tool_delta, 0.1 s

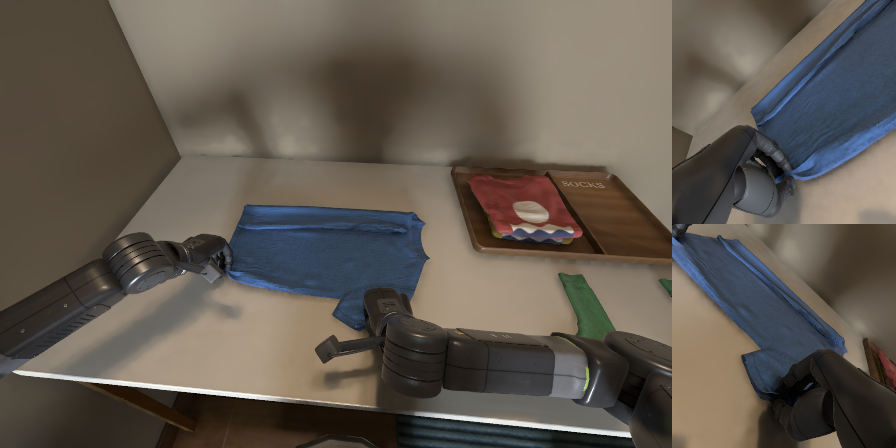R 67 537 240, -1 100 7, -5 -7 100, 0, tips 17 44 120, 21 58 124, 4 58 123, -13 58 122, -28 60 109. L -257 536 367, 2 100 7, -22 7 -97, 1, tips 17 -43 120, 21 -59 124, 4 -60 124, -12 -58 122, -28 -60 109. Base. Head 6 41. Camera 1330, -1 72 69, 100 1 0

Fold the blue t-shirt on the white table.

R500503501500500500500t501510496i499491497m500498500r500498500l500498500 L500497501500500500499t500491496i500508497m500503499r500501500l500502500 B500500500 E501500
